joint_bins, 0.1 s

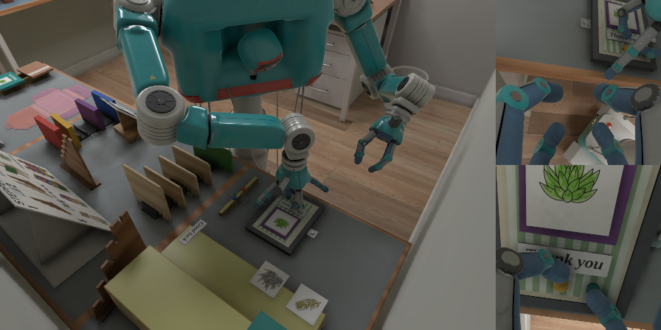R joints 73 13 -84 84 -110 78 85, 395 21 21, 6 -2 -100, -100 -5 -6, 23, tips 0 -18 111, 96 0 109, 0 18 113, -96 0 109. L joints 2 29 -2 124 -116 80 -62, 390 218 99, 36 -66 -66, -11 -73 68, 39, tips 0 26 123, 26 0 123, 0 -26 123, -27 0 123. Torso joints 475. Camera 930 -203 691, -71 15 -68, 24 97 -3

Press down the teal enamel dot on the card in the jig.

129 131 129 133 130 130 126 59 128 128 128 128 128 128 128 128 128 128 128 128 128 128 128 128 128 128 128 80 128 128 128 128 128 128 128 128 128 128 128 128 128
